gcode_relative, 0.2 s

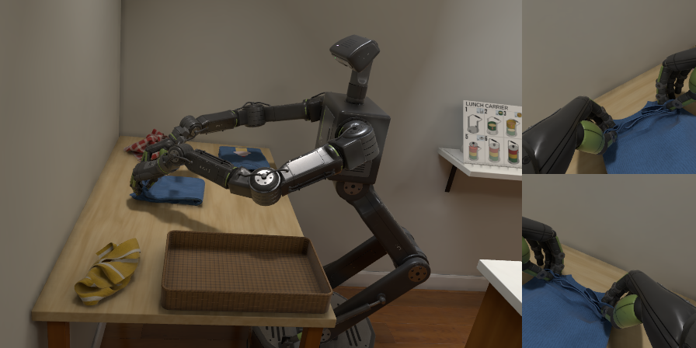R 696 -54 40, 10 33 -94, 99 6 13, 2, tips 15 39 124, 21 55 126, 4 57 125, -13 55 122, -29 58 110. L 698 82 42, 10 -34 -94, -99 6 -13, 1, tips 16 -40 123, 21 -57 125, 4 -55 125, -13 -56 123, -29 -56 110. Base. Camera 463 1522 722, -10 -92 -38, -99 5 13

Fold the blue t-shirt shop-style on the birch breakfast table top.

T1 G91 G1 X3.1 Y0.0 Z-0.3 A-0.1 B-0.2 C-0.3 S32.4
T1 M100 (thumb) 0.4 -10.3 1.2
T1 M100 (index) -0.2 9.2 -0.6
T1 M100 (middle) 0.4 4.5 0.0
T1 M100 (ring) 0.3 6.6 -0.9
T1 M100 (little) 0.4 3.7 0.1
T2 G91 G1 X2.9 Y0.5 Z0.1 A0.0 B0.0 C0.0 S31.8
T2 M100 (thumb) -0.7 11.0 1.2
T2 M100 (index) -0.5 -8.3 0.3
T2 M100 (middle) 0.1 -5.5 0.1
T2 M100 (ring) 0.1 -2.1 -0.5
T2 M100 (little) 0.5 -4.2 -0.1
